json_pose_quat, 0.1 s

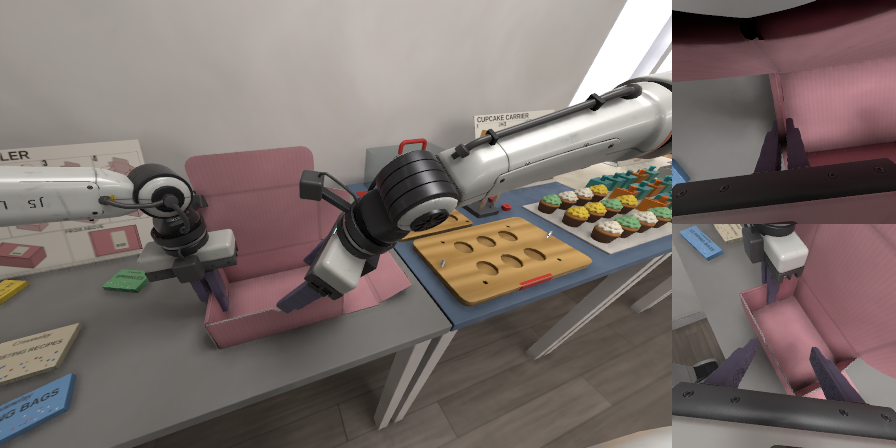R 416 -41 126, 39 45 -81, 80 -60 6, 88. L 479 122 38, 0 0 -100, 0 -100 0, 8. Base. Camera 153 -26 440, 77 -24 -60, -29 -96 0
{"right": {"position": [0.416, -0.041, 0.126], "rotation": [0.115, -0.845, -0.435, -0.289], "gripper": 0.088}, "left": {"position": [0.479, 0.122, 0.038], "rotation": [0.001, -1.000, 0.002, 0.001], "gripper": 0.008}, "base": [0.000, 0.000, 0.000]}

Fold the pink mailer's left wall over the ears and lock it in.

{"right": {"position": [0.402, -0.008, 0.128], "rotation": [0.151, -0.866, -0.330, -0.345], "gripper": 0.048}, "left": {"rotation": [-0.001, -1.000, 0.001, 0.001], "gripper": 0.006}}
